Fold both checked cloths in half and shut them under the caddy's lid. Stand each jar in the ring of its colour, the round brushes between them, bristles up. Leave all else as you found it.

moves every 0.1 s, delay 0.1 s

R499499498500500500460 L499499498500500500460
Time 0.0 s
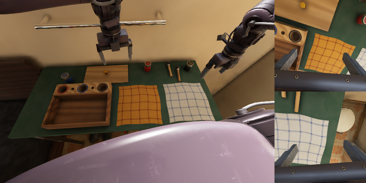C559 R598610337500600500596500527110e617517269 L478590342500600500596500527110e433511282

R495500498500496500460 L501502497500504500460
R489501498500490500460 L505506495500510500460e506496498
R484501498500486500500 L507509493500514500500e507495498
R482502498500484500460 L508509492500517500460e505499500
R481502499501483500460 L509510492500518500461e505501501
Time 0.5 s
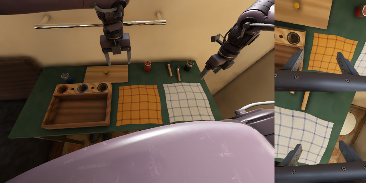C559 R593611337500600500591500542081e617517270 L480593341500600500599500511073e434510282

R481502499501482500467 L509511492500518500500e505501501
R481502498500482500500 L509510491500518500500e505501501
R480502498500483500500 L509510491500518500500e503504503
R480502498500483500500 L509510492500518500500
R480502498500483500500 L509511492500518499500
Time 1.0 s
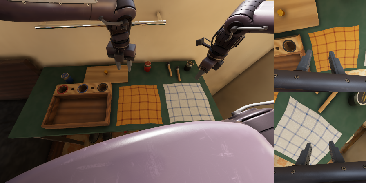C559 R582613337500600500572500570041e614516275 L485600337500600500597500476041e435510282

R480503498500483500500 L509511492500517499500
R481502498500483500500 L508510492501517500500
R481502499500482501500 L509510492501518500500
R481502498500482501500 L509510491500518500500
R481502498500483500500 L509510492500518500500
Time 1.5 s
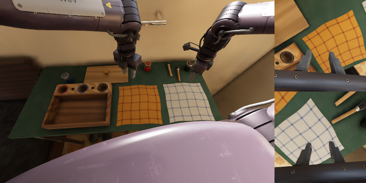C559 R572615337500600500544500590041e610513281 L491606333500600500583500445041e437512283

R481502499500483500500 L509511492500518500500
R480502499500483500500 L508511492500517500500
R481502498501483500500 L508510492500517500500e510500500
R481502498501483501500 L509510492500518500500
R481502498500483501500 L510510491500518500500
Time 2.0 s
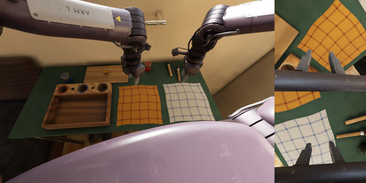C559 R562617337500600500513500599041e604509286 L496612329500600500560500420041e441512284

R481503499500482500500 L509510492500518499500
R480503499500482500500 L508511492501518499500
R481502499500484500500 L508510493501516500500
R484501498500487500500 L507508493500514500500
R490500498500491500500e495502507 L505504495500509500500
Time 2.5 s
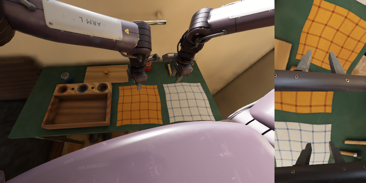C559 R551618337500600500480500598041e597507292 L501618325500600500530500405041e446513284

L501501497500504500500
hold
hold
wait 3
R500498498 L499499498
hold
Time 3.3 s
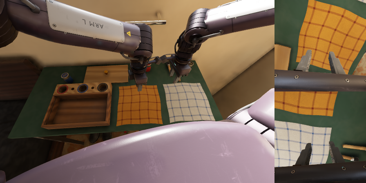C559 R550619337500600499475501597041e596507294 L502619325500600500525500403041e447513284

R499499498
hold
hold
B500499498
B498492488
L500499498 B494481471
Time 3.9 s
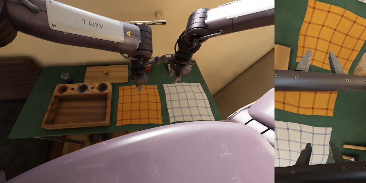C559 R550618337500600499475501597041e596507294 L502619325500600500525500403041e447513284

B489470454
B487464443
R505500498501500501500 B486463442
B488466448
B491475461
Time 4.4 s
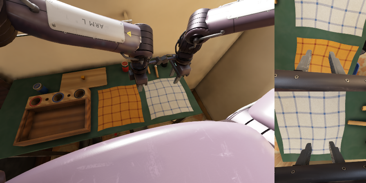C560 R550619336500600500475500597041e596507293 L502619324500600500524500403041e446513284

B496488480
hold
hold
hold
hold
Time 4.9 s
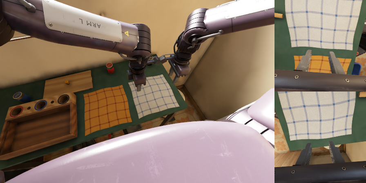C559 R549618337500600500475500597041e596507294 L501619325500600500525500403041e446513284

hold
hold
hold
hold
hold
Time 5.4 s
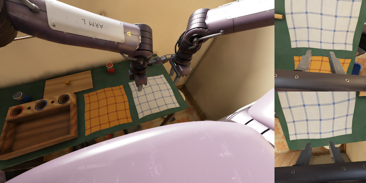C559 R549618337500600500475500597041e596507293 L502619324500600500525500403041e446513284

R500501499 L500501499
R500509498 L500509498
R500519498500499500500 L499519497500499500500
R499529499 L499529496
R499536499500499500500 L499536495500498500500e499530513
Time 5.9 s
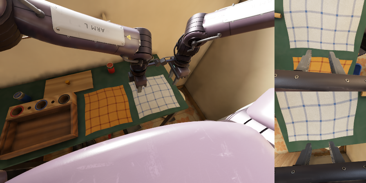C559 R550623337500600500475500597041e595509296 L502623324500600500525500403041e447516286

R499536499500499500500 L499536495e495537514
R499533498500498500500 L498533496e496533511
R499526498 L499526497501499500500e498528508
R499519498 L500520498e498525506
R499514499 L500514498e499520504
